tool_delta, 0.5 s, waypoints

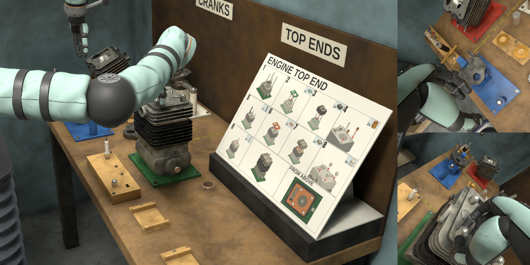R -93 487 1145, -1 100 -2, -37 1 93, 4, tips 15 27 90, 15 52 91, 5 37 62. L -329 429 1402, 19 91 -38, 42 -42 -80, 32, tips 13 -16 105, 20 -61 105, 5 -62 105. Base. Camera 1477, 1 44 90, 100 -2 0

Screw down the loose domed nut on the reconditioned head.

R500497500499500627496t501511495i503487494m500500494 L500500500500500500501t500500500i500500500m500500500 B500500500
